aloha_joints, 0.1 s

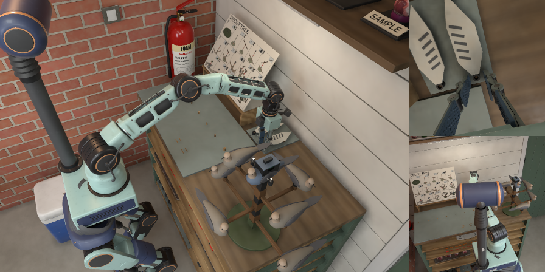R joints -11 65 -30 51 29 70 -13, 699 -12 33, 0 0 -100, 0 -100 0, 32. Torso joints 328. Base. Camera 35 -785 1092, 30 63 -72, 90 -43 0
[-0.200, 1.139, -0.532, 0.892, 0.514, 1.216, -0.234, 0.23, 0.328, 0.000, 0.000, 0.000]

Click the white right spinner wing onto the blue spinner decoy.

[-0.200, 1.139, -0.532, 0.892, 0.514, 1.216, -0.234, 0.00, 0.328, 0.000, 0.000, 0.000]
